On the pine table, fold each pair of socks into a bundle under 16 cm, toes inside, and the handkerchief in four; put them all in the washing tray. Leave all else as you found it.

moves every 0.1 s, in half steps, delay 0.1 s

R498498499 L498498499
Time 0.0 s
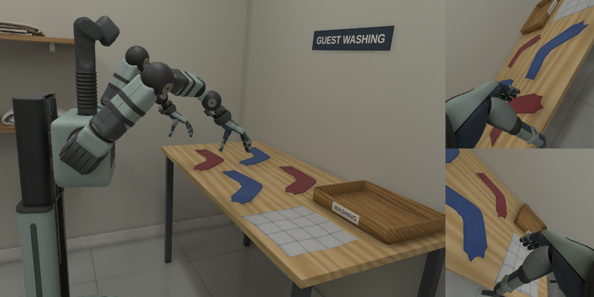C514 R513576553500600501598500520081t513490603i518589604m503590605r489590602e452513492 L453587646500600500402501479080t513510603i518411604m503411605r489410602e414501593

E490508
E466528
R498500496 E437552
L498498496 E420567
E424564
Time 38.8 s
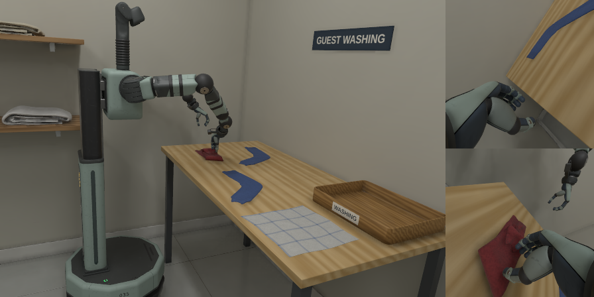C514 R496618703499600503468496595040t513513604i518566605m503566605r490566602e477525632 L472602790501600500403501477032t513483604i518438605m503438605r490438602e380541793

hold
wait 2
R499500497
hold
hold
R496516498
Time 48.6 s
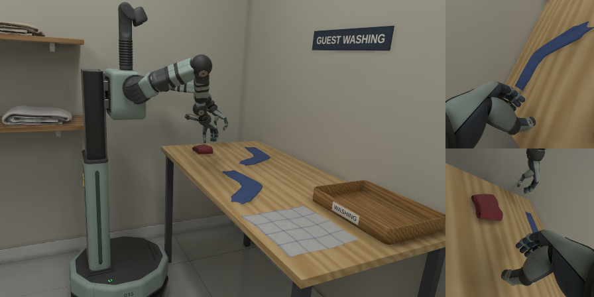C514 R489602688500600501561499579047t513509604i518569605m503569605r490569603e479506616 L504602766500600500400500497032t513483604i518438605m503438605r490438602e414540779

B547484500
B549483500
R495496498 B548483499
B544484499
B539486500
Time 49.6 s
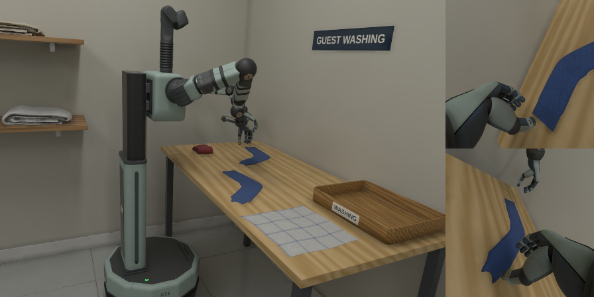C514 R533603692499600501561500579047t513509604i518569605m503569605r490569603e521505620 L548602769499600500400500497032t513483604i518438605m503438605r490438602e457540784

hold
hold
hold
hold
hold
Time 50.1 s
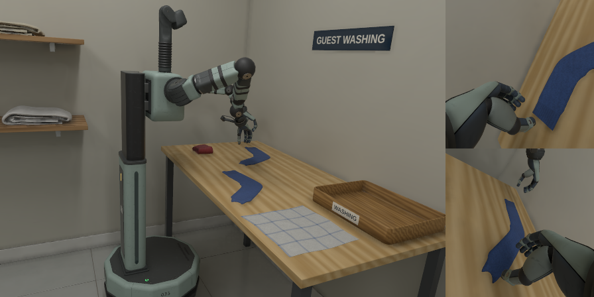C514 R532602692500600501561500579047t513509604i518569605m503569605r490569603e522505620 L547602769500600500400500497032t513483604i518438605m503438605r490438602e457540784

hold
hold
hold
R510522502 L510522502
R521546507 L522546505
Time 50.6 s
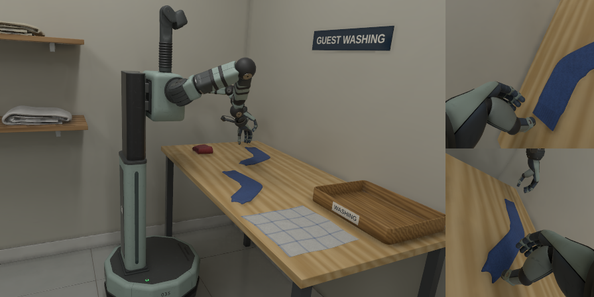C514 R532602692500600501561500579047t513509604i518569605m503569605r490569603e522505620 L548602769500600501400500497032t513483604i518438605m503438605r490438602e457540784

R533568510 L533570509
R538576513 L537578510
R531568510501498498500 L531568510
R519546506 L519546506499500497500
R507522503 L506520501
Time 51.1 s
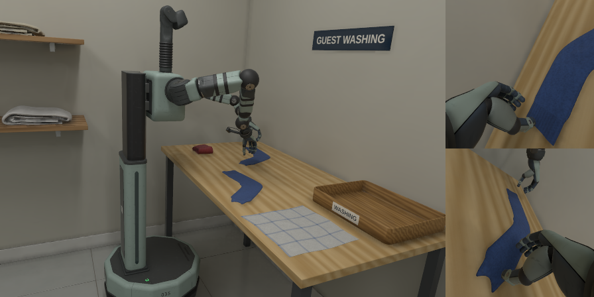C514 R541619695500600500561500579047t513509604i518569605m503569605r490569603e527518626 L556619772499600500400499497032t513483604i518438605m503438605r490438602e466548774

L498504499501500498500
R498498499
hold
hold
hold
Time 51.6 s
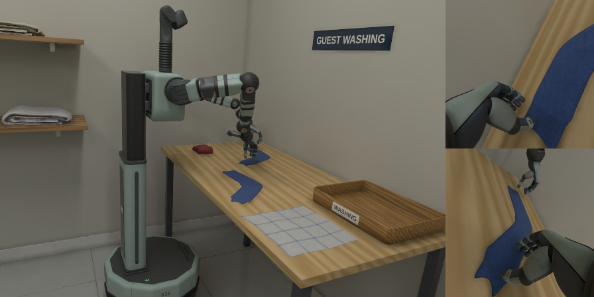C514 R542622695500600501561499580047t513509604i518569605m503569605r490569603e527521627 L557622772500600500400500497032t513483604i518438605m503438605r490438602e467550772

hold
R498498499
hold
hold
R499508502 L496508500
R500526504498500499500 L492528499
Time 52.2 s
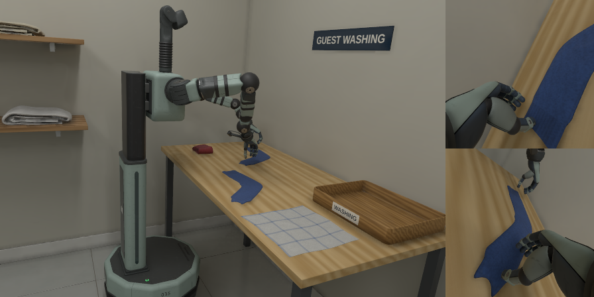C514 R542622695500600501561499580047t513509604i518569605m503569605r490569603e527521627 L558622772501600500400501497032t513483604i518438605m503438605r490438602e467550772

R500538504497500501500 L492540499
R498536504 L494538499
R497526501 L496526498
R498514499 L497514497500500500500
R497510497 L496510498
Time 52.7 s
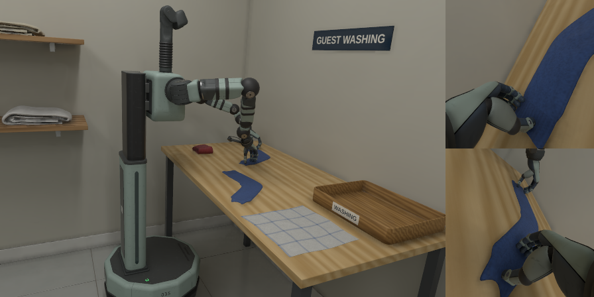C514 R543630696500600500561500579046t513509604i518568605m503568605r490569603e528526630 L557630772501600500400501497033t512484604i518438605m503438605r490438602e467554770

Ri500501500
Lt501499500
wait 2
Rm500501501
hold
Lt501498500
Ri500501501
Rt500503500i500497500m500498500r500497500 Lt501497500i500503500m500503500r500504500
R498508499t500505500i500495500m500495500r500495500 L498510499501500503500t501495500i500505500m500505500r500505500
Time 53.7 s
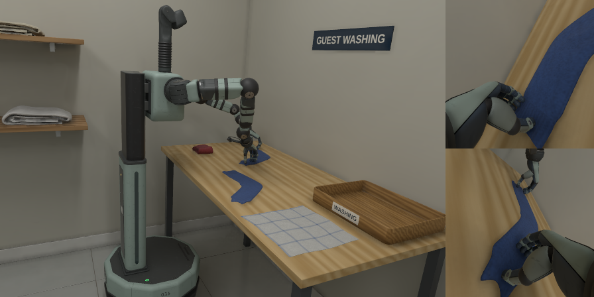C514 R543630696501600501561499579046t512509604i518568605m503569605r490569603e528527631 L557630772500600500400500497032t512484604i518438605m503438605r490438602e468555769

R498508499500500500500r500495500 L498510499500500504500r500505500
R498508499t500505500i500495500m500495500r500495500 L498510499i500505500m500505500r500506500
R499508497497500501500i500495500m500496500r500494500 L496510498t500496500i500505500m500505500r500506500
Rt500505500i500495500m500496500r500494500 L496510498t500496500i500505500m500505500r500506500
R498506499t500499500i500495500m500496500r500494500 Lt500495500i500505500m500505500r500506500
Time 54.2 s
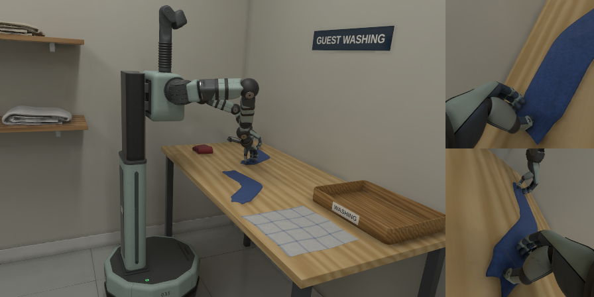C514 R543630697501600501561498579038t512513604i518563605m503563605r490562603e528527631 L558630772499600500400499497022t513480604i518444605m503445605r490447602e470554766

R498508499i500495500m500496500r500494500 L496510500500500504500t500495500i500505500m500505500r500506500
R500508500i500495500m500496500r500494499 L498510499t500495500i500505500m500505500r500506500
Ri500495500m500496500r500494499 Lt500494500i500505500m500505500r500506500
Ri500495500m500496500r500494500 L496510500t500494500i500505500m500505500r500506500
R498508499i500495500m500496500 L496510500t500494500i500505500m500505500r500506499
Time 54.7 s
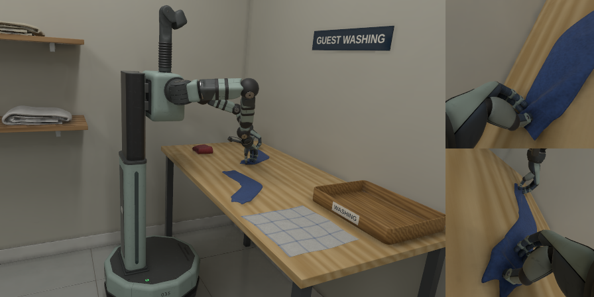C514 R544630698501600501561498579034t512511604i518558605m503558605r490552602e528527632 L559630772498600500400498497010t512475605i517452605m503453605r489456603e472554764

Ri500495500m500496500r500495500 Lt500493500i500505500m500505500
Ri500494500m500496500r500495500 L496510500t500493499i500505499m500505500
R499510497497500503500i500494500m500496500r500495500 L496510498i500506499m500505500r500501500
R499510497i500494500m500496500r500495500 L498510499501500503500t501491498i500504499m500502499
R499510497i500497500m500496500r500494500 Lt502482494i499508497m500504498
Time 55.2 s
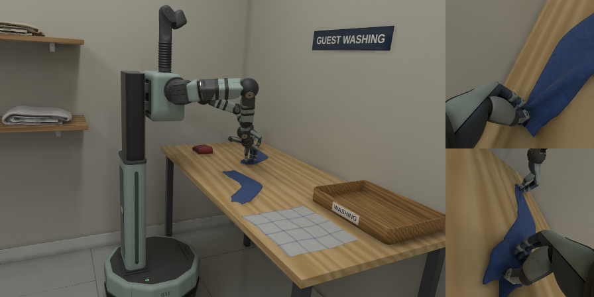C514 R544630698501600501561499579028t512511604i517551606m503552605r490544602e528527632 L559630772498600500400498497001t512472606i518458606m503459606r489462602e473554762

R499510497i500500499m500496500 L496508498499500502500t503473489i498512494m501506496
Rm500495500 L498508499499500502500t503471488i498514494m501507496
R497508497m500495500 Lm501508496
R499508497i500502501m500496500 L498508499
Ri500503501m500496500 L496508498499500502500
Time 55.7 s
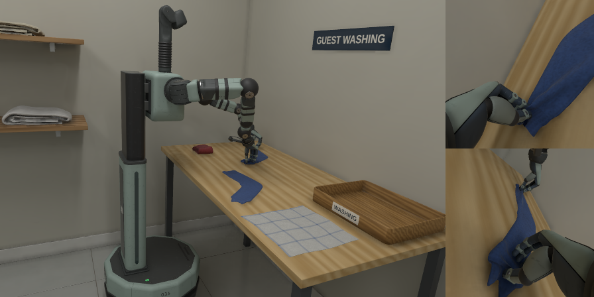C514 R544630699501600500561499579023t512511604i517548604m503546605r490539602e528527633 L560630772496600500400496497000t513471606i519460605m504459606r489462602e475555757

R498508499m500496500 L496508498
Rt501509499i500501500m500501500r500503500
Rt501518498i500496499m500499499
Rt502525495i500492497m500496498
R497508497t502524493i500490496m500494497
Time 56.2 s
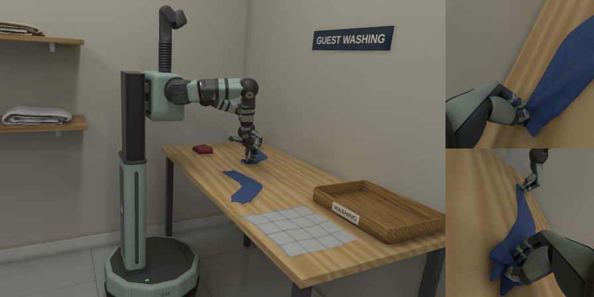C514 R545630699500600500561500579014t513518604i517547604m503543604r490540602e528527633 L561630772496600500400496497000t513471606i519459605m504459606r489462602e477555753

R496496498t502517494i500491497m500494498r500498500 L493502497
R497476501 L490480493
R495452502t501515495i499491497m501494498r500497500 L487454490t503471488
R483432499t501516494i498490496m501494498 L479428488
R472422494t501517494i498490496m501493498 L468418483
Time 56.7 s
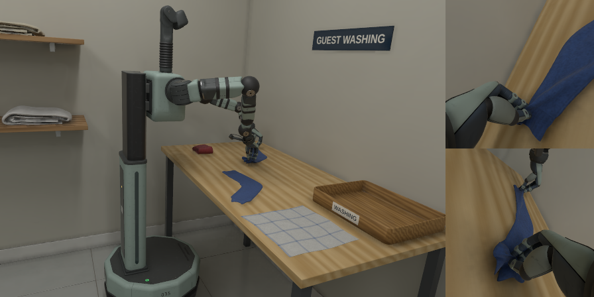C514 R545626699500600499561501579000t513529602i518542604m503540604r490539602e528523632 L560626771495600500400495497000t513470606i519459605m504458606r489462602e473552763

R465416486t502518494i499489496m501492498 L459412479m500509495
R464424483i500488495 L461422480
R471442487t502520493i498488496m502493497e485462475 L470442484
R482464492t502520492i497488495e491478481 L481464489i497514493
R491484496t503521492i500487494e496492494 L492484494
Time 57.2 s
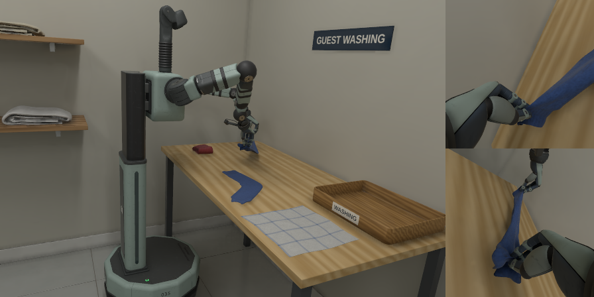C514 R536606696500600500561500579000t512529604i516541605m502538605r490538602e523508626 L552606767496600500400496497000t513470606i519459605m504458606r489462602e463541778

Ri498487494e499498502
Rt503522492
Rt503522491i498486493
hold
hold
hold
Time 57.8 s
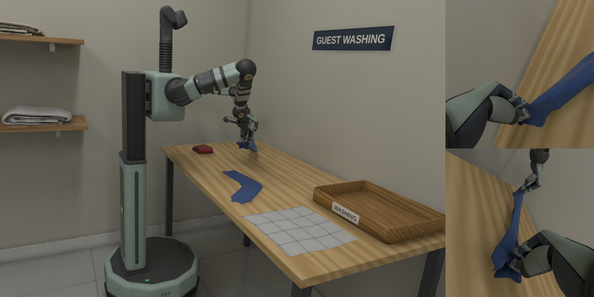C514 R536604696500600499561500579000t513529604i519540605m503538606r490538602e523506625 L551604767496600500400496497000t513470606i519458605m504458606r489462602e463540779

R498500499
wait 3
B498496500
B493489500
B488479500
B483470500
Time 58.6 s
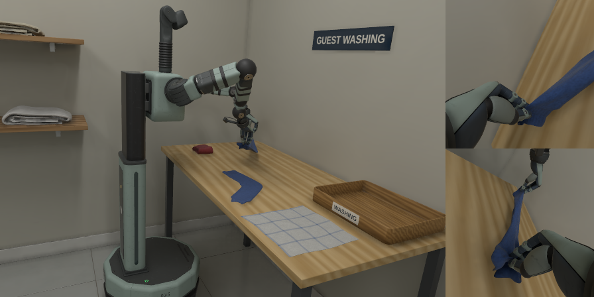C514 R535605693500600499561501579000t513529604i519540605m503538606r490538602e522507623 L550605764495600499400495497000t513470606i519458605m504458606r489462602e462540777

B479462500
B475456501
B472450501
B470446501
B468443500
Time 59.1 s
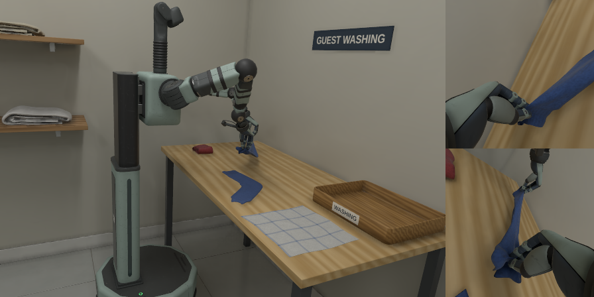C514 R533604667500600499561501579000t513529604i519540605m503538606r490538602e520507599 L548604738496600500400496497000t513470606i519458605m504458606r489462602e460540753

B467442500
L497498497 B466441500
B467442500
B468444501
B471448501
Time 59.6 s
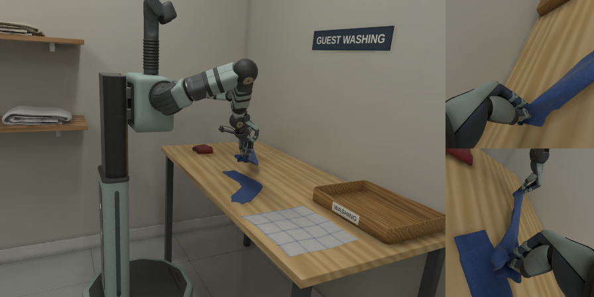C514 R530604630500600500561500579000t513529604i519540605m503538606r490538602e517507563 L545604701496600500400496497000t513470606i519458605m504458606r489462602e457540717

B474453500
B477460500
B481467500
B486475500
B491484500
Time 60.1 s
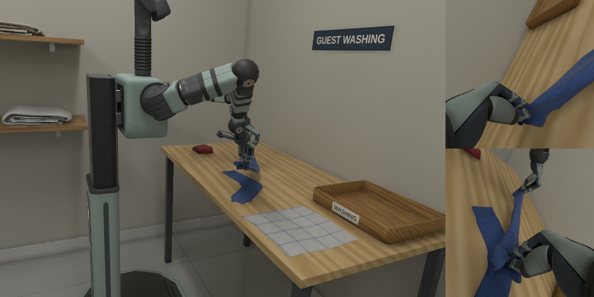C514 R528604604500600500561500580000t513529604i519540605m503538606r490538602e515507536 L543604675495600500400495497000t513470606i519458605m504458606r489462602e455540689

B496493501
hold
hold
hold
hold
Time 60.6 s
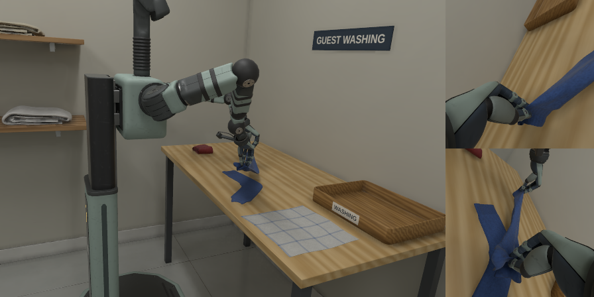C514 R528604603500600499560501580000t513529604i519540605m503538606r490538602e515507531 L542605674495600499400495497000t513470606i519458605m504458606r489462602e454540685

hold
hold
hold
hold
R509508480500494500500 L491508481501494498500
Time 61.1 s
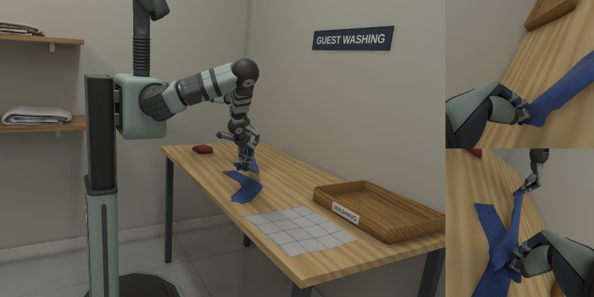C514 R528604602500600499561500580000t513529604i519540605m503538606r490538602e515507531 L542604673496600500400496497000t513470606i519458605m504458606r489462602e454540685

R520516456500488500500 L484516458501486498500
R532526435502482501500 L478524437502480496500
R540532424503478499500 L475530425501476494500
R540538419503478499500 L470538422500476496500
R531538424503478499500 L467540429502476496500
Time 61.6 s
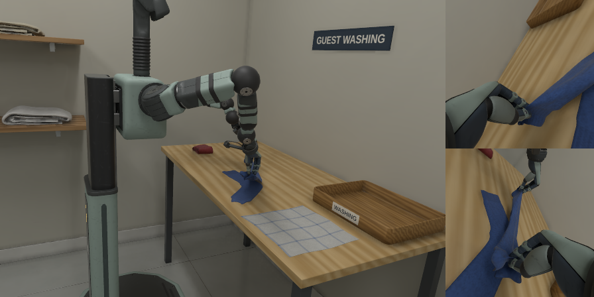C514 R536611587500600500549500587000t513529604i519540605m503538606r490538602e515512517 L538611659499600500402499481000t513469606i519458605m504458606r489462602e454544685

R505540445 L460542448502484496500e504538486
R479540468500494500500 L453544469501492498500
R459536488 L449544487
R453534496 L451542497
R461528498e504526500 L463536498
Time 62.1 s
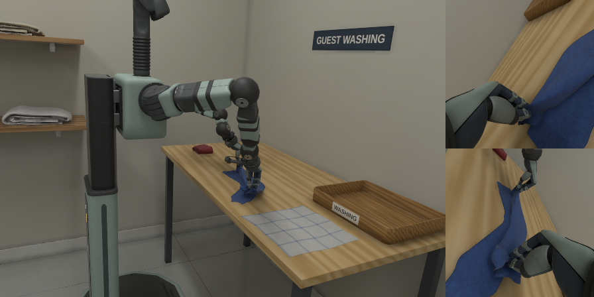C514 R533622577500600501541499591000t513529604i519540605m503538606r490538602e514520507 L527623649501600501404501471000t513469606i519458605m504458606r489462602e453552683

R477518498e504520502 L475528497
R487508499e503510503 L487514499
R494502499e502502501
hold
hold
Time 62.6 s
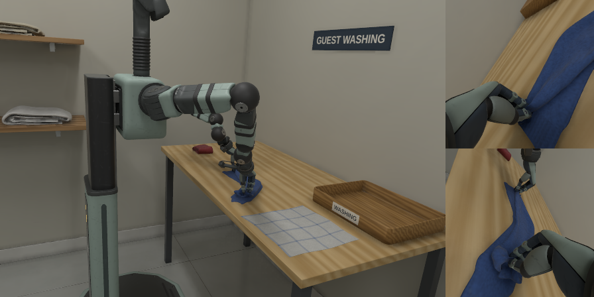C514 R529625576500600501541499591000t513529604i519540605m503538606r490538602e514524506 L523628649501600501404501471000t513469606i519458605m504458606r489462602e450555685

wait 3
L499500502
hold
L497498501
hold
hold
L497494501t503475490i497512495m500507496r500498500
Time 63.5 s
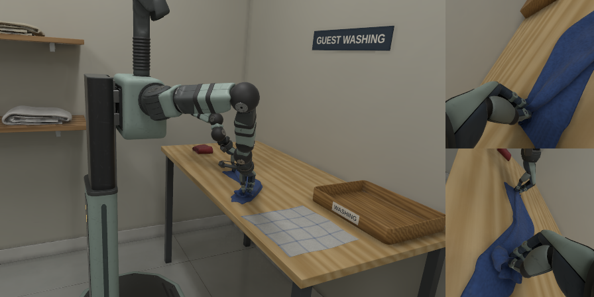C514 R529625576500600501541499591000t513529604i519540605m503538606r490538602e514524506 L523628649501600501404501471000t513469606i519458605m504458606r489462602e450555685

R499496502500498500500 L497488501t501490496i499500499m499496499r499489501
R503480512500492500500 L497472501t500507498i498486500m500486499r499481501
R510462527500484500500 L498456504t500514499i498481501m500483499r500482501
R517450543500476500500 L495442526t500517499i499481499m501485499r501490499
R522450561500470500500 L490436550t500510500i499489499m500492500r501493499e472472531
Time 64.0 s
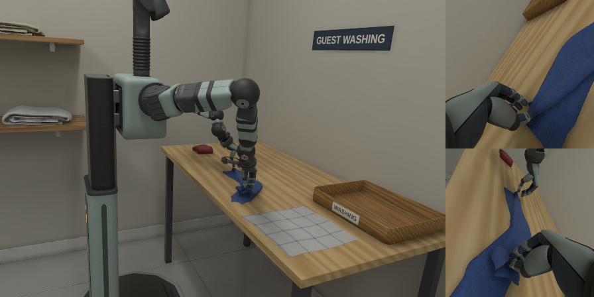C514 R531620580500600501533499594000t513529604i519540605m503538606r490538602e514521508 L523621649501600501404501471021t513478604i519445606m503443605r489443603e450552686

R530458578499468497500 L485446575t500503500i499496499
R534468588499466497500 L483464589
R533478595500464500500 L482472595
R524488595500464500500 L484474596
R498498594500464500500 L484474596e446488530
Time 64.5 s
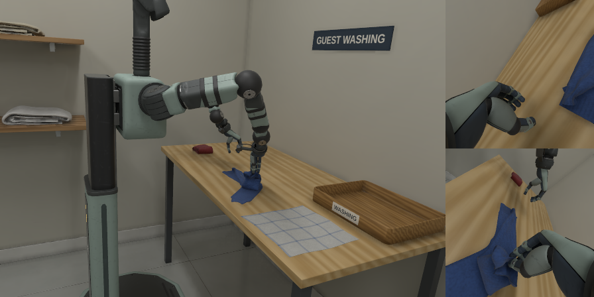C514 R539611603500600500502500600000t513529604i519540605m503538606r490538602e518516527 L519609672501600501404501471032t513483604i518438605m503438605r489438602e439544696

R473508591500464500500 L483472594e452492524
R458520586501464498500 L481474593
R456532581501466498500 L484474587
R463540565501470498500 L488480569
R473544545500476500500 L493486548
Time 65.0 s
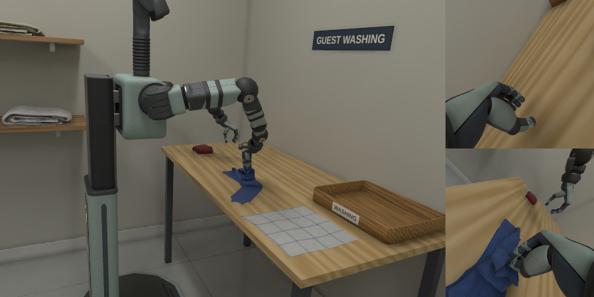C514 R531617627500600500469500595000t513529604i519540605m503538606r490538602e518522551 L515603697501600500404501471032t513483604i518438605m503438605r489438602e426540702

R483542527502480501500 L496492522500500500500
R488536516502484501500
R493520506
hold
hold
